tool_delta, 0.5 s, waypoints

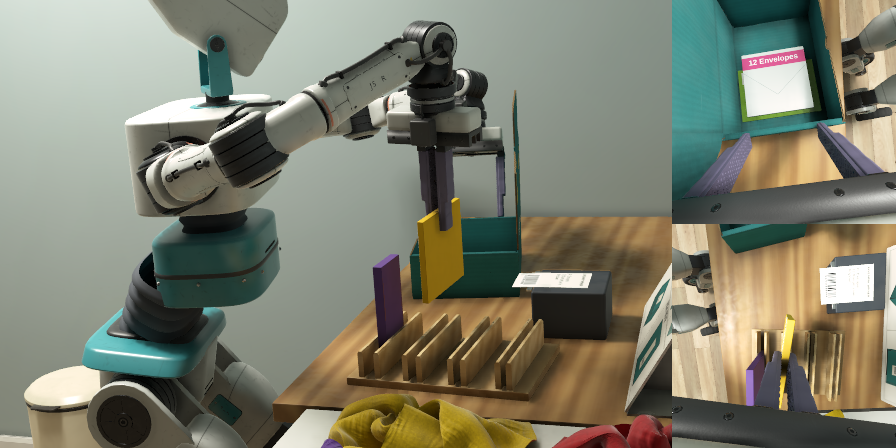R 123 350 1477, 0 100 7, 85 3 -52, 9. L 232 463 1996, -6 94 -35, -98 0 19, 100. Base. Camera 552, -2 23 97, 100 8 0

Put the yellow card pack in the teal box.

R621465492510512566491 L496501509500498500501 B500500500
